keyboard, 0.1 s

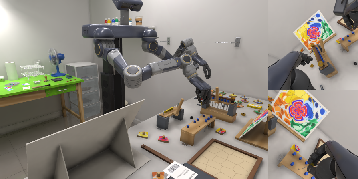R 363 342 881, 0 100 0, 72 0 -69, 2, tips 16 38 124, 23 53 125, 6 58 125, -9 40 60, -21 39 54. L 431 260 1145, 0 100 0, -71 0 70, 96, tips 15 12 123, 21 -106 124, 4 -106 125, -13 -107 122, -28 -104 102. Base. Camera 509, 0 29 96, 100 1 0

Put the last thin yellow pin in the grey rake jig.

R> a15 r6 w14 x2
